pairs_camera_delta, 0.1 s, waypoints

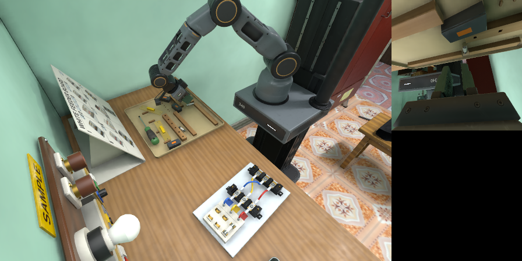R -38 -150 996, 58 34 74, -44 -64 63, 21. Base. Camera 1484, 0 -70 -72

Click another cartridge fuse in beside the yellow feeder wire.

position x=-4 y=-1 z=+21 rotation rx=+0.1 ry=-0.6 rz=+0.1 | base forward=+0 left=+0 turn_left=+0.0
